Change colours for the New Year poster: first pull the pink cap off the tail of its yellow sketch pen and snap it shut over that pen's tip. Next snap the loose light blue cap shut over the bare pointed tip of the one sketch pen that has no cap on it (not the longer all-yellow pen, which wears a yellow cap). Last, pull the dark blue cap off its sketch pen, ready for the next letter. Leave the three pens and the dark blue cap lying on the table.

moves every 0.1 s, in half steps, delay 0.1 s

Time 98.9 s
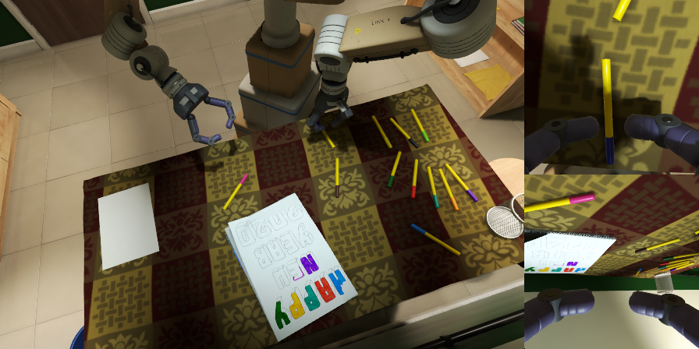C564 R466647350567559455563486576025t500479630i500521631e405594434 L534671369504599491408500460018t500518630i500483631e568574349

L505528498
L510538497
L509540499
L506536500499502502500
L502528501
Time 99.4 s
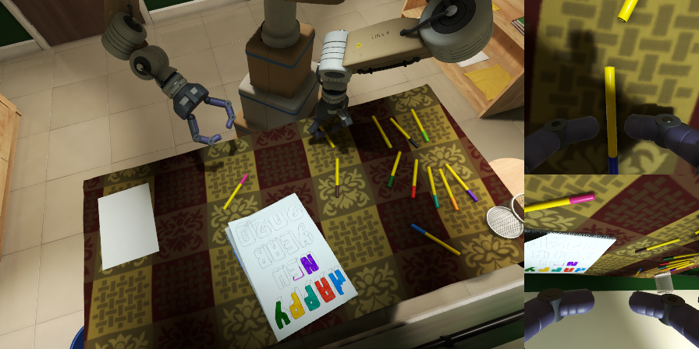C564 R466647350567560455563486576025t500479630i500521631e405594434 L536679369505599491408501460018t500518630i500483631e570579351

L499516502
L499508504
hold
hold
hold
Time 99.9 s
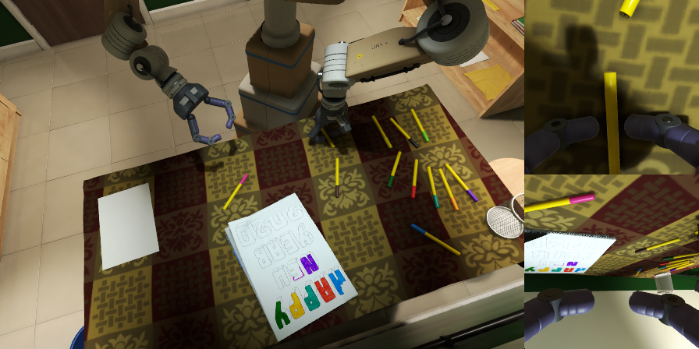C564 R466647350567559455563486576025t500479630i500521631e405594434 L536684368504600491408500461018t500518630i500483631e570582352

Lt500495500i500505500
hold
Lt500496500i500505500
Lt500497500i500505500
Lt500497500i500505500
Lt500496500i500505500
